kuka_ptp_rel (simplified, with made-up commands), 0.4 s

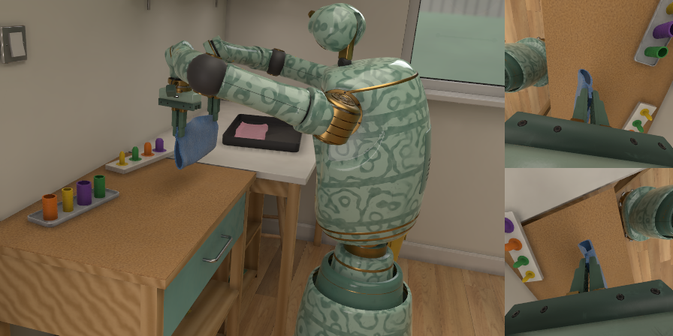R joints 112 25 -84 94 140 -123 28, 530 -94 965, 0 0 -100, -99 10 0, 5. L joints 124 29 -101 91 140 -106 -2, 551 129 964, 1 1 -100, 99 -11 1, 7. Torso joints 207. Base. Camera -35 1485 1361, 25 -92 -32, -96 -28 7

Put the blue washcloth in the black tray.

R: PTP_REL {A1 0.00, A2 -0.26, A3 -0.06, A4 -0.30, A5 0.00, A6 -0.04, A7 -0.02}
R: GRIP(4.1)
L: PTP_REL {A1 -0.12, A2 0.14, A3 0.03, A4 -0.08, A5 -0.06, A6 0.01, A7 -0.21}
SET_base({forward -33.9, left -84.1, turn_left -3.11})
